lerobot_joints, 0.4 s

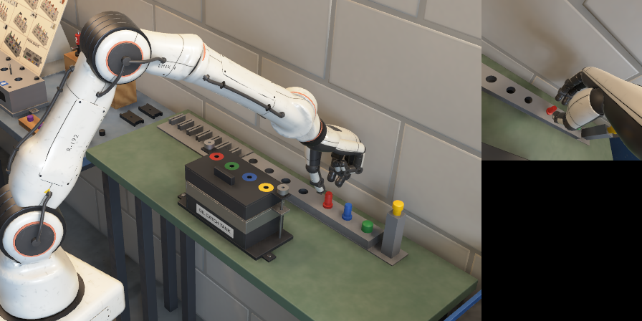R joints 29 25 100 30 20 -50, 693 -279 103, 8 -3 -100, 97 -24 8, 28, tips 21 42 176, 34 91 178, 9 91 178, -14 57 94, -31 56 85. Torso joints 505. Base. Camera -577 -896 1059, 69 47 -54, 57 -82 2
{"j1.pos": 28.7, "j2.pos": 25.3, "j3.pos": 99.9, "j4.pos": 29.6, "j5.pos": 19.5, "j6.pos": -49.9, "grip.pos": 20, "thumb_x.pos": 21.3, "thumb_y.pos": 42.0, "thumb_z.pos": 176.3, "index_x.pos": 33.9, "index_y.pos": 90.9, "index_z.pos": 178.0, "middle_x.pos": 8.9, "middle_y.pos": 90.9, "middle_z.pos": 177.8, "ring_x.pos": -13.9, "ring_y.pos": 57.1, "ring_z.pos": 93.7, "little_x.pos": -30.6, "little_y.pos": 55.5, "little_z.pos": 84.7, "t1.pos": 505.2, "forward.pos": 0.0, "left.pos": 0.0, "turn_left.pos": 0.0}

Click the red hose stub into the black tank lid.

{"j1.pos": 29.0, "j2.pos": 26.8, "j3.pos": 100.0, "j4.pos": 37.3, "j5.pos": 18.6, "j6.pos": -57.9, "grip.pos": 20, "thumb_x.pos": 21.4, "thumb_y.pos": 42.3, "thumb_z.pos": 176.4, "index_x.pos": 33.5, "index_y.pos": 91.1, "index_z.pos": 177.4, "middle_x.pos": 9.0, "middle_y.pos": 91.4, "middle_z.pos": 177.3, "ring_x.pos": -14.0, "ring_y.pos": 57.1, "ring_z.pos": 93.9, "little_x.pos": -30.4, "little_y.pos": 55.5, "little_z.pos": 84.8, "t1.pos": 505.2, "forward.pos": 0.1, "left.pos": 0.0, "turn_left.pos": 0.0}
